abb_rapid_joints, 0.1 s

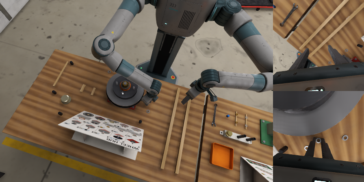R joints 86 16 -113 99 -99 66 24, 549 -24 13, 0 0 -100, -89 46 0, 22. L joints 87 45 -90 122 87 -90 131, 506 200 178, 0 0 -100, 80 -60 0, 80. Torso joints 802. Base. Camera 932 -59 1044, -39 -6 -92, -29 95 6
T_ROB_R: MoveAbsJ [85.7,15.9,-113.5,99.1,-99.2,66.3,23.7], vmax, fine, tool0;
T_ROB_R: g_MoveTo 22.2;
T_ROB_L: MoveAbsJ [87.3,45.1,-89.6,122.4,87.4,-89.7,130.7], vmax, fine, tool0;
T_ROB_L: g_MoveTo 79.7;
Set_torso [802.1];
Set_base [0.0,0.0,0.0];

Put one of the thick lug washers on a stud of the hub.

T_ROB_R: MoveAbsJ [87.5,16.4,-112.5,100.4,-97.4,67.7,23.7], vmax, fine, tool0;
T_ROB_R: g_MoveTo 0.0;
Set_base [0.1,-0.1,0.0];
